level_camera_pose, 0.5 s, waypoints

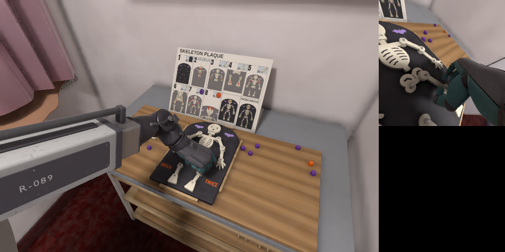R 4 577 441, 0 100 2, 98 1 -22, 5, tips 17 30 104, 18 66 105, 7 35 82, -9 31 77, -18 31 68. Base. Camera 1382, -4 66 75, 100 6 0
R501644360500600502598501478005t500500500i500500500m500500500r500500500l500500500 B500500500

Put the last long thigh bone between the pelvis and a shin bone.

R497639365500600502594501467005t501499501m500501504l500501502
